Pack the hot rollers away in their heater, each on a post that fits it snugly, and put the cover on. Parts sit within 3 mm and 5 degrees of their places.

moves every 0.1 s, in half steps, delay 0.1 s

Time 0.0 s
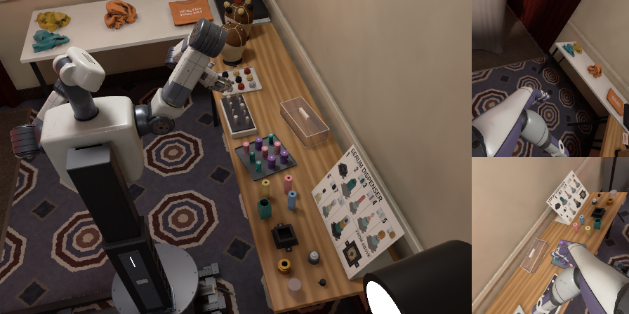C547 R469749600546551573562541433096t515488623i521606624m504606625r487607622l472604602e466667532 L318768620551545574585460466096t515512623i521394624m504394625r487393622l472396602e264791542

hold
B500500498
B500499494
B500499488
B500498481
B500498474
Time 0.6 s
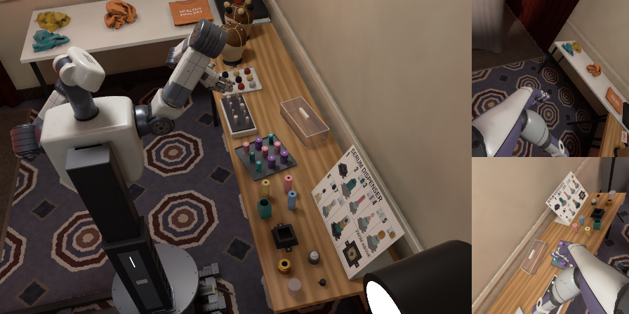C547 R472749598548551572560541431096t515488623i521606624m504606625r487607622l472604602e468667529 L321768621553545572584460464096t515512623i521394624m504394625r487393622l472396602e266791546

B500497467
B500496461
B500496455
B501495450
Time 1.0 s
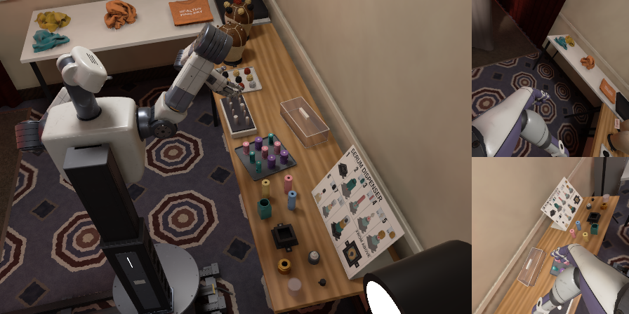C547 R483749587555551567553541426096t515488623i521606624m504606625r487607622l472604602e473667518 L336768625560545567580460456096t515512623i521394624m504394625r487393622l472396602e275791556

B501494445
B501493440
B502493434
B502493429
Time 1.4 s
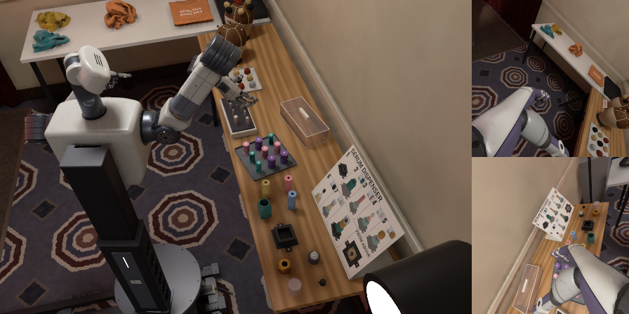C547 R500749568565551557540541418096t515488623i521606624m504606625r487607622l472604602e479667501 L361768629570545556572460443096t515512623i521394624m504394625r487393622l472396602e290791572

B502492425
B503491423
B505491419
B505491416
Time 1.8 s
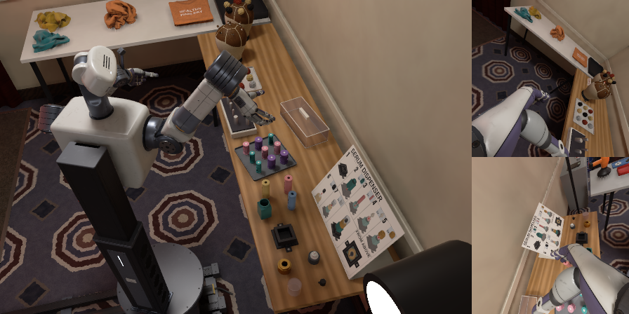C547 R517749539575551542522541411096t515488623i521606624m504606625r487607622l472604602e482667477 L394768629580545540558460429096t515512623i521394624m504394625r487393622l472396602e313791589

B505490414
B506490414
B508491412
B508491410
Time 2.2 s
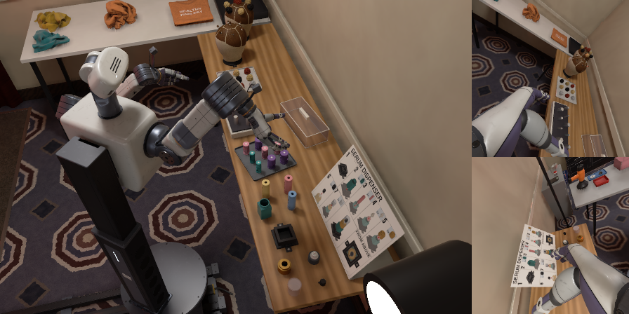C547 R529749503583551522499541409096t515488623i521606624m504606625r487607622l472604602e480667452 L432768620587545519539460417096t515512623i521394624m504394625r487393622l472396602e344791602

B508491410
B509492410
B510493411
B510494413
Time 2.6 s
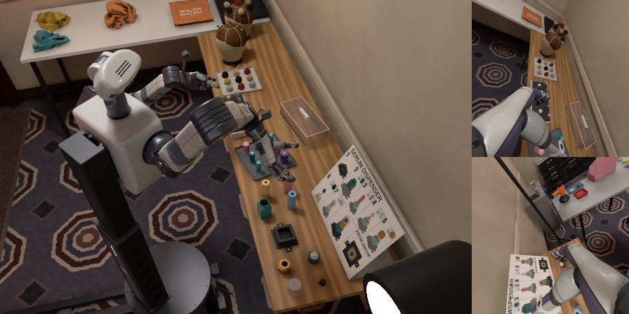C547 R531749465586551500476541412096t515488623i521606624m504606625r487607622l472604602e471667428 L468768603589545496516460410096t515512623i521394624m504394625r487393622l472396602e378791608

B509494414
B509495417
B509496418
B509497422
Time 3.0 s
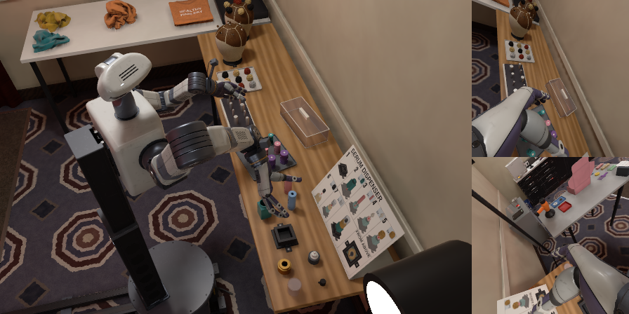C547 R524749431583551479455541421096t515488623i521606624m504606625r487607622l472604602e457667410 L497768580586545474494460409096t515512623i521394624m504394625r487393622l472396602e410791607

B509498424
B508498429
B507498434
B507499438
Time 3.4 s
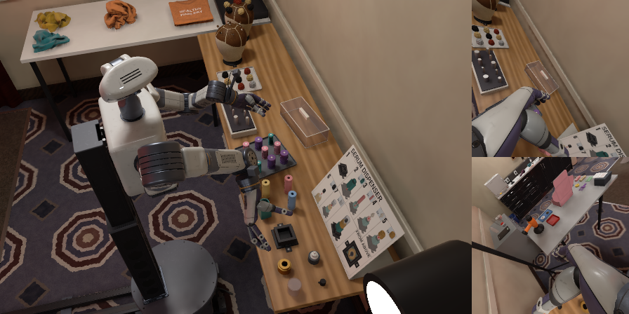C547 R511749404577551462439541432096t515488623i521606624m504606625r487607622l472604602e441667399 L516768556578545457474460412096t515512623i521394624m504394625r487393622l472396602e436791601

B506500442
B505500449
B504500454
B504500461
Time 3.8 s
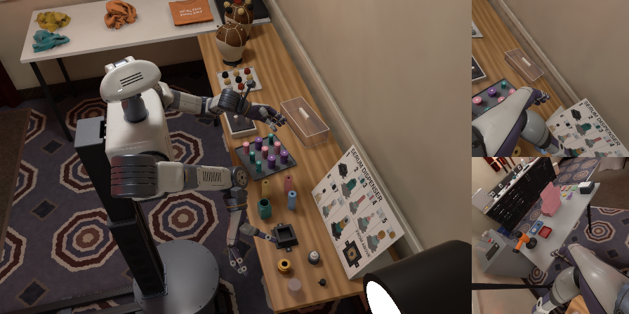C547 R497749386570551450429541442096t515488623i521606624m504606625r487607622l472604602e428667393 L526768536570545445461460417096t515512623i521394624m504394625r487393622l472396602e454791593

B503500466
B503501472
B502501479
B501500486
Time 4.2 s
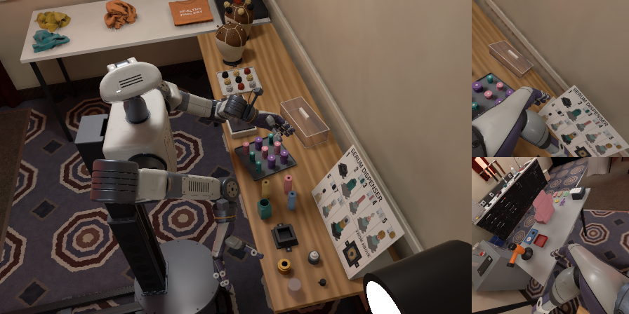C547 R488749377565551443424541449096t515488623i521606624m504606625r487607622l472604602e421667391 L531768523565545438453460421096t515512623i521394624m504394625r487393622l472396602e463791588

B500500492
hold
hold
hold
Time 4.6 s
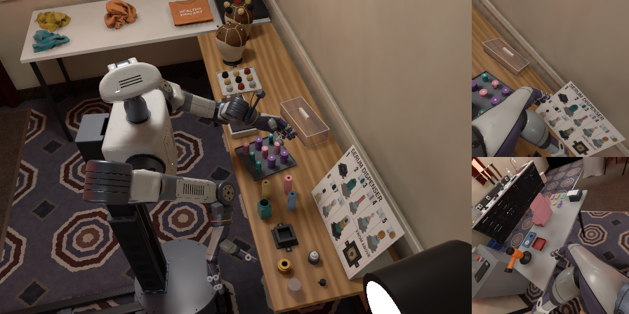C547 R485749376564551442423541451096t515488623i521606624m504606625r487607622l472604602e419667390 L531768521564545437451460422096t515512623i521394624m504394625r487393622l472396602e464791587

hold
hold
hold
hold
Li499500500m500507500r500502500
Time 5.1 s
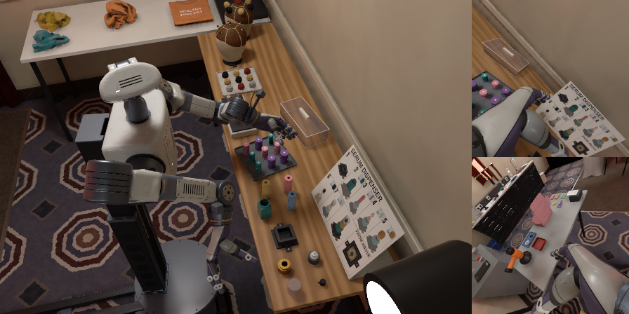C547 R486749376564551442423541451096t515488623i521606624m504606625r487607622l472604602e419667390 L531768521564545437452460422096t515512623i521394624m504394625r487393622l472396602e464791588

Li497500500m500533494r500520501l501508504
Li495500500m501555473r501551487l503537506
Li495500500m502550457r502562458l507561486
Lm502527461r502542447l506553460
